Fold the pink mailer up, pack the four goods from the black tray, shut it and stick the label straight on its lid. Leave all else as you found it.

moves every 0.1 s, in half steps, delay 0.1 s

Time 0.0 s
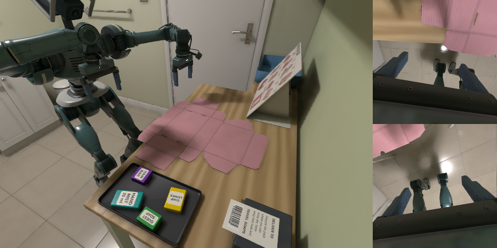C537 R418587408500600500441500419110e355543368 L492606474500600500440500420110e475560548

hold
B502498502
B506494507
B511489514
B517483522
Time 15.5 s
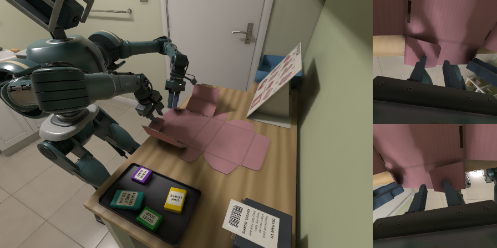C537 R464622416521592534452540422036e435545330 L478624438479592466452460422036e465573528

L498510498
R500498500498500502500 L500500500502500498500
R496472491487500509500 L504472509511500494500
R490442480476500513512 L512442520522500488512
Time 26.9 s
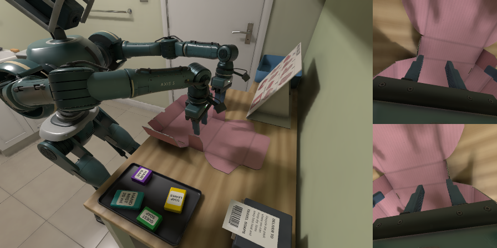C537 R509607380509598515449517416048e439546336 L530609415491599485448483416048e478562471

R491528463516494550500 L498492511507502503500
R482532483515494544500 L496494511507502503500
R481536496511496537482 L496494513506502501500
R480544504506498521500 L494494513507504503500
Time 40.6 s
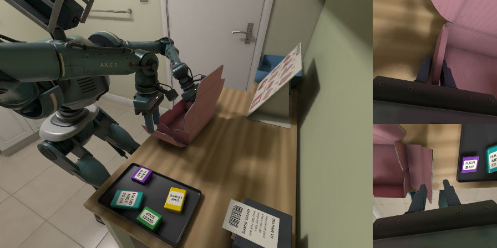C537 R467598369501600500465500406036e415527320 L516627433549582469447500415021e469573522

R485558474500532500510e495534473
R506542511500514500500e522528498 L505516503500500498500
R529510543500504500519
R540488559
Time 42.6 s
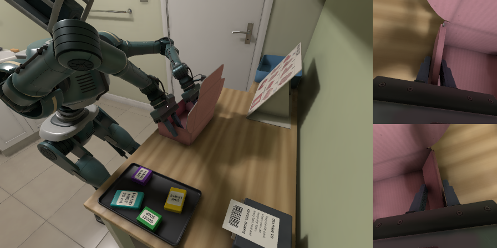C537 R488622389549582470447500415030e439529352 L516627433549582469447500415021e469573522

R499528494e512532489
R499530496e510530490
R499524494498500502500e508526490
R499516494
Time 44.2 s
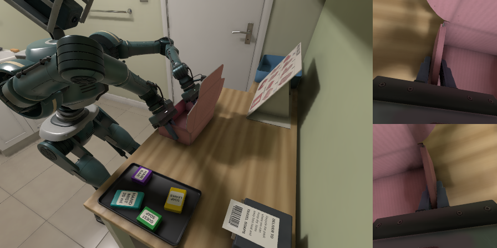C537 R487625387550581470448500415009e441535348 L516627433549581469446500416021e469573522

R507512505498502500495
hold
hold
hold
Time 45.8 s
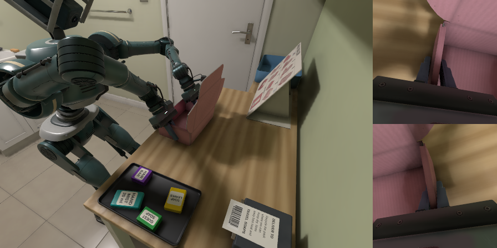C537 R487626387550582470448500414009e441536347 L516627433549581469446500416021e469573522

R504534499
R504536499
R504538499e513532502
Re513532502
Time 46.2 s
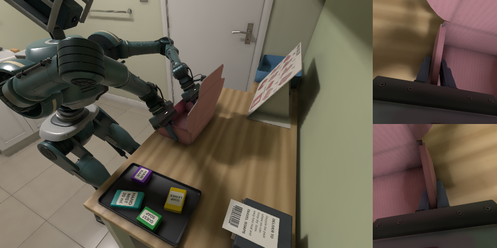C537 R487627387549582471448500414010e441536347 L516627433549581469446500416021e469573522

hold
R504536499
hold
hold
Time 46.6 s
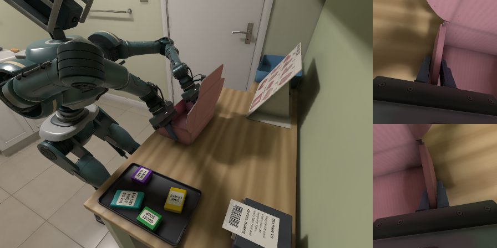C537 R487627387549582471448500414009e441538346 L516627433549581469446500416021e469573522

hold
hold
hold
hold
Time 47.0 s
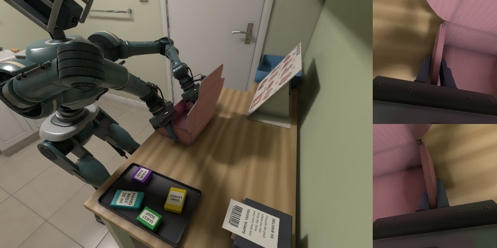C537 R487627387549582471448500414010e441538346 L516627433549581469446500416021e469573522

hold
R504540499
R504544499497498494520
hold
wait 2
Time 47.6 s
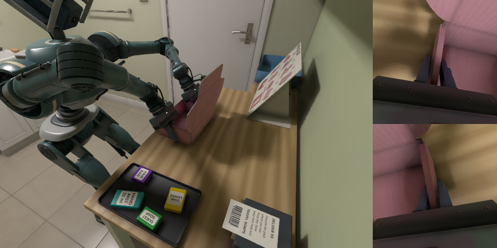C537 R487627387549583472449501414016e441538345 L516627433549581469447500416021e469573522

R503542493489500496500
R500540488476500503500
R499538482463500507500
R499536486468500504500
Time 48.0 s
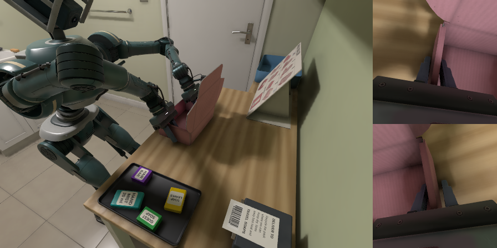C537 R487628388547584473450501414029e441538346 L516627433549581469447500416021e469573522

R502534491483502497496
R506520499502504487500
R509504502513506481496
R508502500509506484500
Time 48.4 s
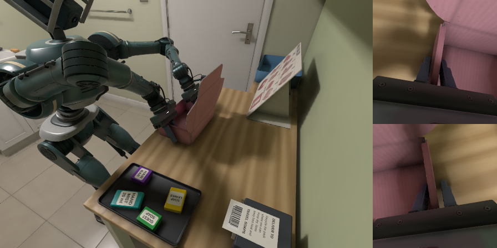C537 R486627386544583466451490413027e442538348 L516627433549581469446500416021e469573522

R506504499
R504506497497502494500
hold
hold
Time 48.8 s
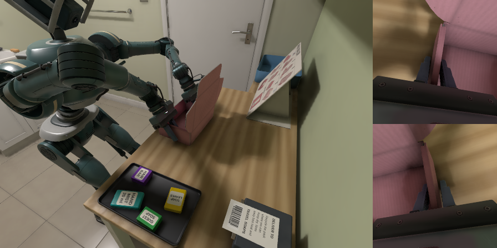C537 R487626387550582471449501414023e441538345 L516627433549582469446500416021e469573522

R502508498498500498497
hold
hold
hold
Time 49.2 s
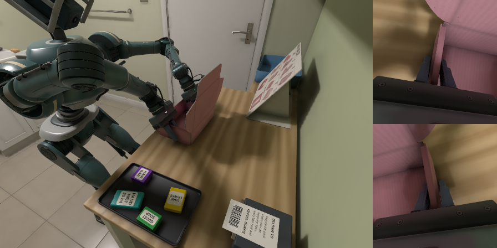C537 R487626387550582471449501414021e441538345 L516627433549582469446500416021e469573522

R501524496489500504508e513506526 L504514501500496498496
R498538492481500508500 L505514503500494498500
R496548491478500511500 L505514505500494498496
R498554490480500510500
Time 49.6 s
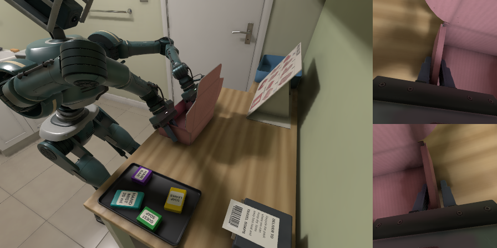C537 R487627387548581467449495414029e442537348 L516627433549582469447499415018e469572522

R498552492 L505514503502498498496
R506504499500500500500 L504506499500500502500
L504506499500500502496
hold
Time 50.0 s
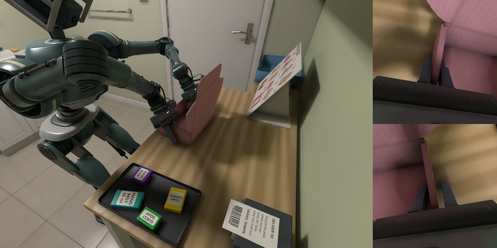C537 R486627386544583465451489414028e442538348 L516627433549582469448499415014e469572522

L502506500500500498497
hold
R500506500
L502504498499500496497
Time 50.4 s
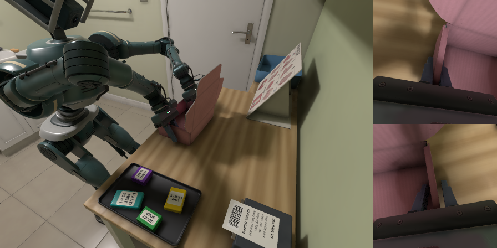C537 R487627386544583465451489413028e442538349 L517627433548582470448499414009e469572522

L502504498499500494500
L502504498497500494500
L502504498497500494500
L502510498
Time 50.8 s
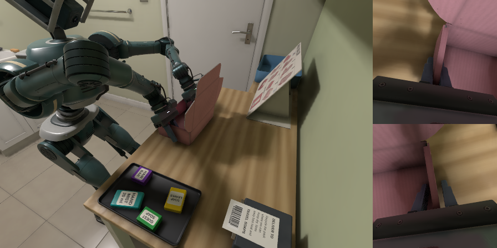C537 R487627386544583465451489414028e442538349 L517627433549582470448500414009e469572522

L502522498
L502534498
L502542500
L502550500
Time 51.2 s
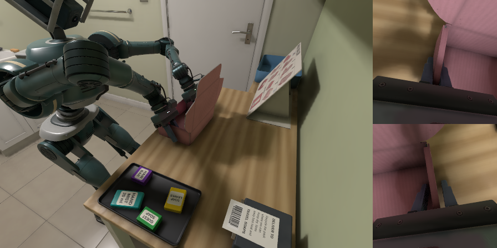C537 R487627386544583465451489414028e442538349 L517627433550581470448500415009e469573522

hold
L500548500
hold
hold
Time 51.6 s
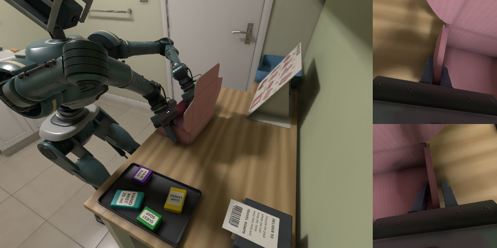C537 R487627386544583465451489414028e443538349 L517627433551580469448500415010e469573522

hold
L500550500500500500520
L502552502502500498500
L505552507514500489500
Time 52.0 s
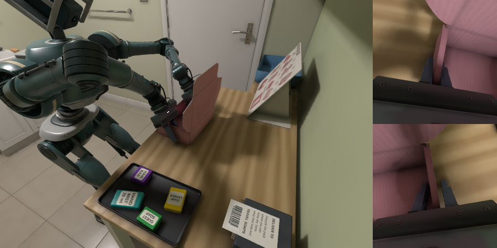C537 R487627386544583465451489414028e443538349 L517628433550581469448500415014e469573522

L511552512525498481500
L508550509519498482500
hold
hold
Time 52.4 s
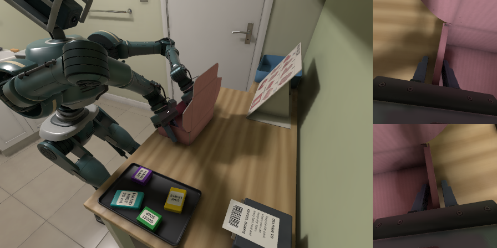C537 R487627386544583465451489414028e443538349 L518628435555581480448514416029e471573519

R502500500502502491497 L502528498491498498497e496510503
R502492500505504485495 L499506494486498501495
R502484502507504484500 L498490492482498501500
R503480504508504488500 L498478490480500502500
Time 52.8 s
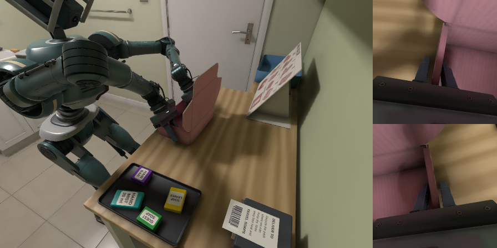C537 R487626386547581466449494414024e442537348 L517628434552582477447509415024e470572520

R503482504 L499478494486500501500
hold
R502500500500500498500 L502498500498500498500
hold
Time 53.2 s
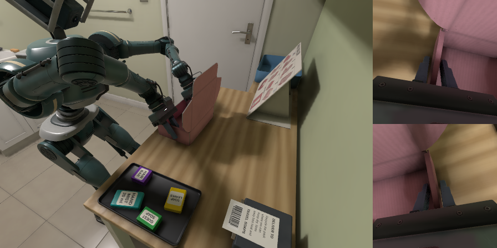C537 R487623387551580468447499415023e441536347 L517624433550581469447500415024e469572522

hold
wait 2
R500504498
hold
hold
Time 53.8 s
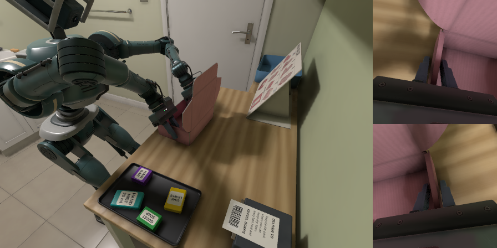C537 R487623387551579468447500415023e441536347 L517624433551580469447500415024e469572523

hold
R506484497502498502500 L502488500500498502500
R509464496505496507500e480476481 L500470500503498506500
R502438498512498518500e468464470 L494440503509498517500
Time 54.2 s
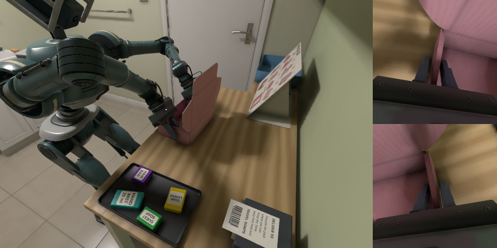C537 R488622386551580468448500415023e440535346 L517624433551581469448500415024e469571522

R490420500516500528540 L489418508518498529520
R477418474514506522540 L491408518519500533500
R466434441508516509540 L500414531516502531500e506444480
R461462424507540503537 L508430553516500528500
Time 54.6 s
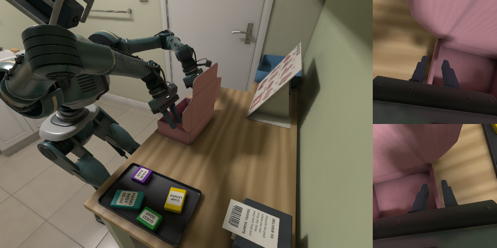C537 R486607384539589477447501415033e432528337 L516608435536591478449500414037e471562518

R458488423509566504500e466490464 L515446575518500527500
R457504425511580506500e474496470 L518464590518500529500
R457506425511582504500e473502469 L518474594516500528500
R455510425511582504500e470508463 L519478596516500528500
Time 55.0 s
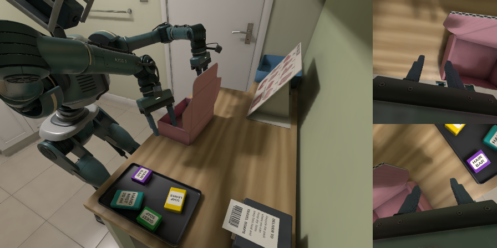C537 R477602369525592470418504443069e423525328 L519596450517598490448500414044e470554519

R455514427511580504500e468510461 L518480590515500526500
R456520431511580504500e468514461 L511488555511500516500
R454526434511580504500e465524456 L504496520
R452532434511574504500e461544445
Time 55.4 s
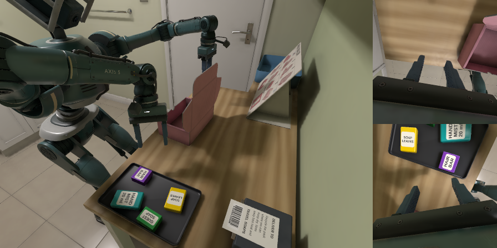C537 R468605353504595470400504500070e417528320 L522592467500600499448499414044e469552519

R455536437509564504500e459548445
R472524461505538503500
hold
R500500500
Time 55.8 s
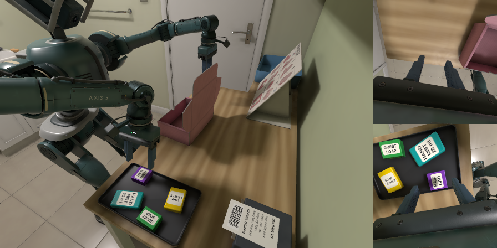C537 R459611341489597479410499543070e409536310 L522591467500600500448500414044e469552519

hold
hold
hold
hold
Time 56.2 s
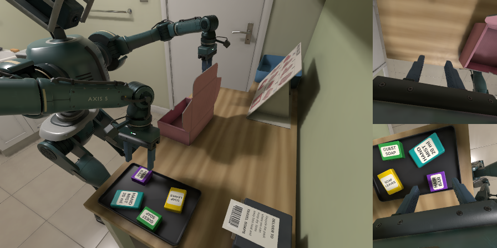C537 R459611341489597478410499543070e409536310 L522592467500600500448500414044e469552519

R500498502
hold
hold
hold
R496526501502500498500e500526488
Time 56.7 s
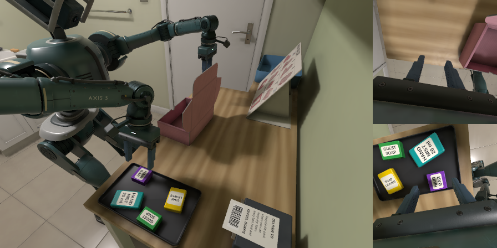C537 R459611342489597478410499543070e409535310 L522592467500600500448500414044e470552519

R492550502502498498500e503540485
R492562502
R496558503500498500496e513534493
R498550502e511532494
